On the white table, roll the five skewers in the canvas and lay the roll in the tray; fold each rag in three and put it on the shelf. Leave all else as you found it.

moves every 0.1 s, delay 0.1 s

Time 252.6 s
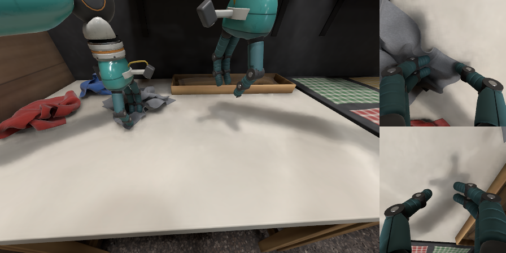C540 R521528318500600509461491592037t500473646i512526647m488526647e590483286 L459552324500600502505502400043t500530645i512470646m488471647e404496272 E497540

hold
Lt500496501i500504501m500505500
Li500504500
Lt500495500i500505500m500505500
Lt500494500i500505500m500505500
Lt500494500i500505500m500505500
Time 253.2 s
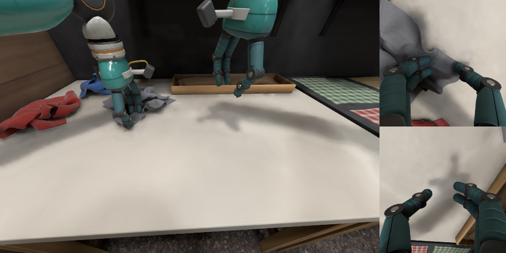C540 R521527318500600509461491592037t500473646i512526647m488526647e590483286 L459552324500600502505502400037t500528646i512474647m488475647e404496272 E497540

Li500505500m500505500
Lt500494500i500505500m500505500
Lt500494499i500505500m500505500
Lt500493499i500505500m500505500
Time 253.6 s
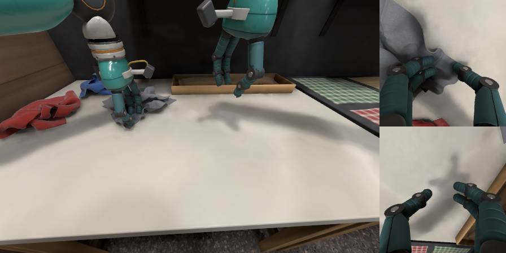C540 R521527318500600509461491592037t500473646i512526647m488526647e590483286 L459552324500600502505502400026t500523646i512479647m488482647e404496272 E497540

Lt500494499i500505500m500505500
Lt500495500i500505500m500505500
Lt500495500i500504500m500505500
Lt500495500i500504500m500505500
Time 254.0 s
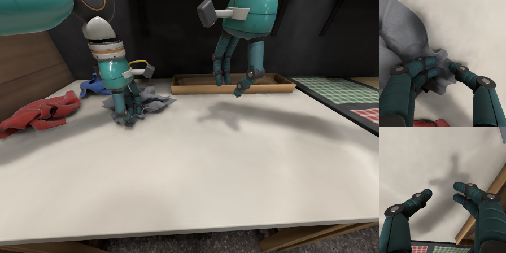C540 R521527318500600509461491592037t500473646i512526647m488526647e590483286 L459552324500600502505502400017t500518645i512483646m488486647e404496272 E497540

Lt500495500i500504500m500505500
Lt500495500i500504500m500505500
Lt500495500i500504500m500505500
Lt500494500i500504500m500505500
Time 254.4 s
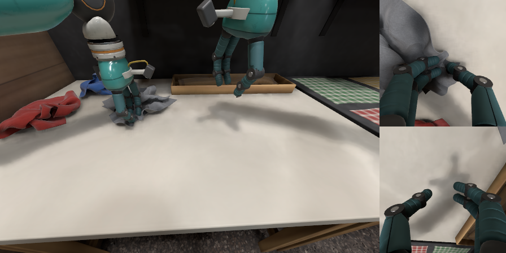C540 R521527318500600509461491592037t500473646i512526647m488526647e590483286 L459552324500600502505502400009t500515646i512487646m488492647e404496272 E497540

Li500505500m500506500
Lt500493499i500505500m500506500
Lt500493499i500506500
Lt500493499i500501499
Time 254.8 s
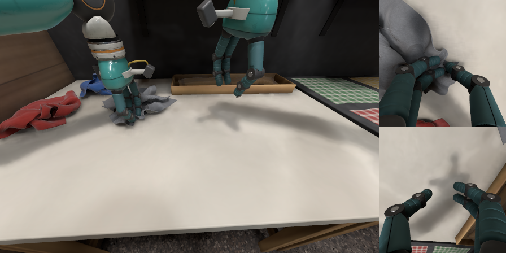C540 R521527318500600509461491592037t500473646i512526647m488526647e590483286 L459552324500600502505502400003t500512647i512488647m488497647e404496272 E497540

Lt500490496i500507497m500507497
Lt500481490i500515493m500515492
Lt500473484i500522490m500521488
Lm500521488
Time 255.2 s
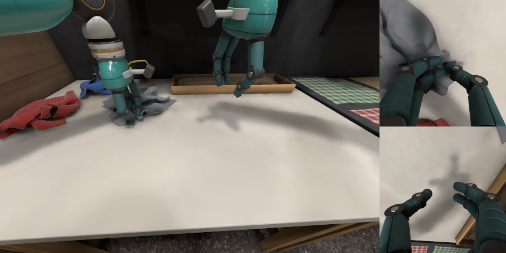C540 R521527318500600509461491592037t500473646i512526647m488526647e590483286 L459552324500600502505502400000t500509646i512494645m488499647e404496272 E497540

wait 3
L499504499
hold
hold
L500504499
L500504498
hold
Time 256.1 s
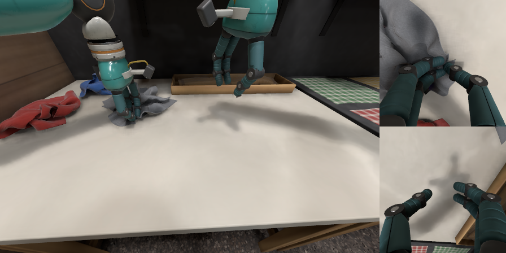C540 R521527318500600509461491592037t500473646i512526647m488526647e590483286 L459552324500600503505503400000t500509645i512494645m488499647e404496272 E497540

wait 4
L500504498
hold
hold
hold
L500500497
L500496495
L501489492
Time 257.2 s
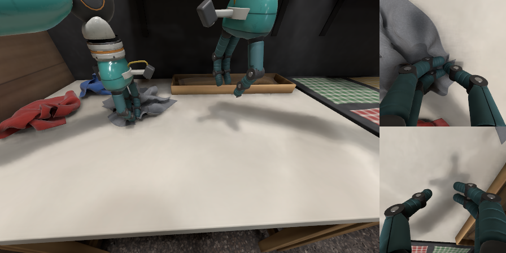C540 R521527318500600509461491592037t500473646i512526647m488526647e590483286 L459551322500600502505502400000t500509645i512494645m488499647e403496271 E497540

L502484488499501500500
L503484485
L504485484499502500500
L503486483499502500500
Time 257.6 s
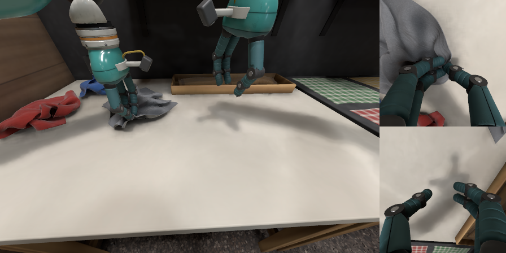C540 R521527318500600509461491592037t500473646i512526647m488526647e590483286 L461544316500600501503501400000t500508645i512495645m488500646e401494271 E497540

L503486482499502500500
L504489481498502500500
L504491480498503500500e494491500
L505492479498503500500e493486501
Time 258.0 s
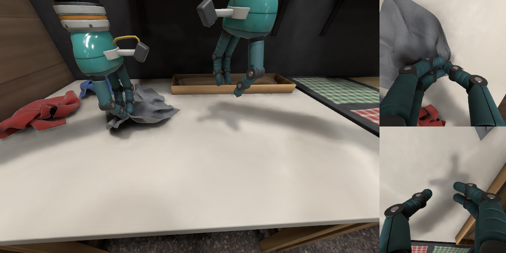C540 R521527318500600509461491592037t500473646i512526647m488526647e590483286 L462539309500600500501500400000t500508645i512495645m488500646e398492270 E497540

L505493479498503500500e494488501
L504494478498504500500e495489501
L504494478497504500500e495488501
L505493478497503500500e497491501
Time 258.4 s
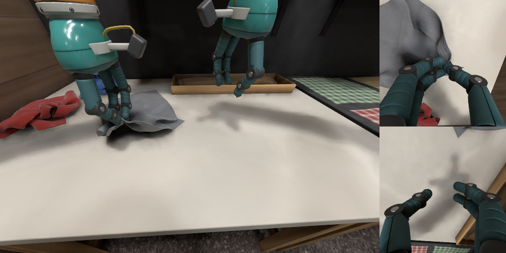C540 R521527318500600509461491592037t500473646i512526647m488526647e590483286 L464536299500600498495498400000t500508645i512495645m488500646e396487270 E497540

L505494478498503500500
L505495478498504500500
L504494480498504500500e499492501
L503495484498503500500e498488502
